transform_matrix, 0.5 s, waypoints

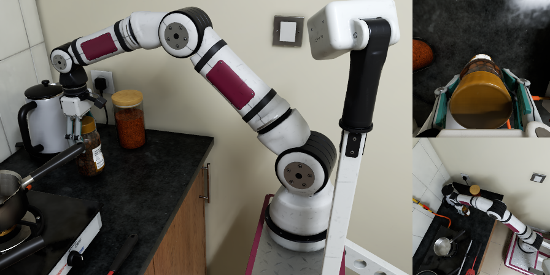R 926 -85 120, -1 -1 -100, 0 100 -1, 78. Camera 297 793 685, 25 -84 -48, -96 -28 -2
matrix: -1.000 0.002 -0.007 0.926 0.002 1.000 -0.011 -0.085 0.007 -0.011 -1.000 0.120; gripper: 0.078

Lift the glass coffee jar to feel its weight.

matrix: -1.000 0.000 -0.002 0.926 0.000 1.000 0.001 -0.085 0.002 0.001 -1.000 0.160; gripper: 0.061
